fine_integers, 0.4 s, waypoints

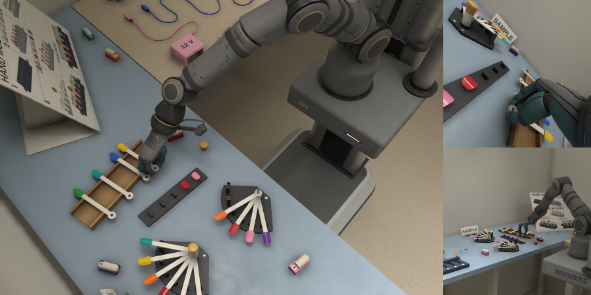R 578 -201 825, 5 0 -100, 100 -2 5, 13, tips 13 25 105, 18 50 106, 3 50 106. Base. Camera 848 254 1717, -40 -35 -84, -67 74 1
57787,-20115,82459,22147,21769,559,1259,1271,2512,10511,1770,5049,10605,325,5012,10604,0,0,0

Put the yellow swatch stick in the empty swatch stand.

57787,-20103,83376,22147,21770,559,0,1319,3324,10307,1769,4483,10398,330,5006,10479,9,9,0
